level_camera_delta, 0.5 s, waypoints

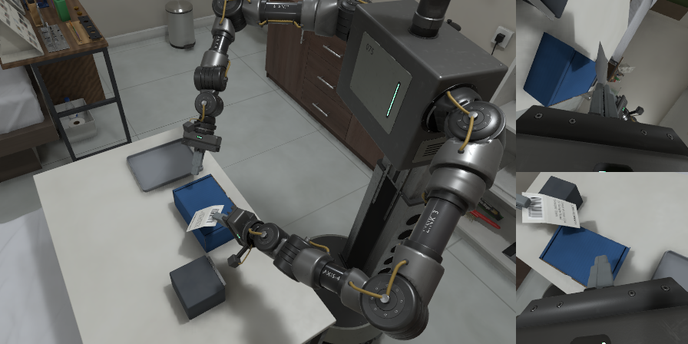R -156 858 812, -19 77 -61, -95 0 30, 0. L -71 843 624, -69 39 61, -42 -90 11, 0. Base. Camera 1014, 3 72 69, 100 -5 0

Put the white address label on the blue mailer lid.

R500500500 L481507565500568499499
